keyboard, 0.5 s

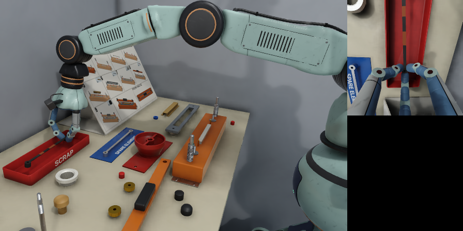R -287 396 749, -13 99 -10, -70 -2 71, 8, tips 0 -12 147, 11 5 146, -11 6 147. Base. Camera 437, 3 38 92, 100 -7 0

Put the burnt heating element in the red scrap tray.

> f17 i2 l1 x8
